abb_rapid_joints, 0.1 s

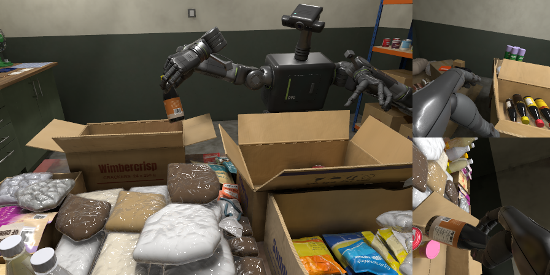R joints 16 106 22 106 52 -94 30, 432 -603 353, -12 -61 -78, 85 -47 24, 33, tips 14 21 124, 24 72 125, 6 68 125, -10 43 56, -22 42 51. L joints 84 36 -51 142 29 -101 114, 485 61 280, 51 -59 -63, -85 -45 -27, 96, tips 15 12 123, 21 -106 124, 4 -106 125, -13 -107 122, -28 -104 102. Torso joints 146. Camera 1316 -563 577, -90 8 -42, 10 99 -2
T_ROB_R: MoveAbsJ [15.8,106.0,21.6,106.4,52.4,-93.7,30.3], vmax, fine, tool0;
T_ROB_R: g_MoveTo 33.3;
T_ROB_R: Set_thumb [14.4,21.5,124.2];
T_ROB_R: Set_index [23.6,71.9,125.2];
T_ROB_R: Set_middle [5.8,67.7,125.2];
T_ROB_R: Set_ring [-10.4,43.2,56.0];
T_ROB_R: Set_little [-22.0,41.8,51.2];
T_ROB_L: MoveAbsJ [83.8,35.6,-51.3,141.6,29.1,-100.7,114.1], vmax, fine, tool0;
T_ROB_L: g_MoveTo 96.0;
T_ROB_L: Set_thumb [15.1,12.0,123.1];
T_ROB_L: Set_index [21.1,-105.6,124.2];
T_ROB_L: Set_middle [4.0,-106.2,125.3];
T_ROB_L: Set_ring [-12.6,-106.9,121.5];
T_ROB_L: Set_little [-28.1,-104.4,102.2];
Set_torso [146.3];

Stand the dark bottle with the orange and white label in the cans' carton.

T_ROB_R: MoveAbsJ [25.7,95.8,16.3,102.3,42.9,-90.7,12.6], vmax, fine, tool0;
T_ROB_R: g_MoveTo 18.4;
T_ROB_R: Set_thumb [17.3,53.0,113.4];
T_ROB_R: Set_index [21.7,56.9,121.2];
T_ROB_R: Set_middle [5.8,53.1,119.0];
T_ROB_R: Set_ring [-10.5,43.4,55.8];
T_ROB_R: Set_little [-21.6,41.8,51.2];
T_ROB_L: MoveAbsJ [83.8,35.6,-51.3,141.6,29.0,-100.7,114.1], vmax, fine, tool0;
